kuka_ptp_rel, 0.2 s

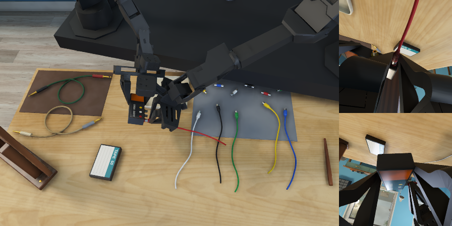R joints 57 19 118 -80 35 81, 405 -153 126, 74 9 -67, -48 77 -42, 48. L joints 51 51 53 18 40 -30, 457 -87 134, 22 -59 -78, 94 33 2, 10. Camera 835 154 824, -50 -24 -83, -31 95 -8

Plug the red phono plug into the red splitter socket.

R: PTP_REL {A1 -0.12, A2 0.00, A3 0.01, A4 0.00, A5 -0.40, A6 -0.45}
R: GRIP(43.7)
L: PTP_REL {A1 -0.71, A2 -1.05, A3 3.87, A4 5.96, A5 -4.05, A6 -3.48}
L: GRIP(5.7)
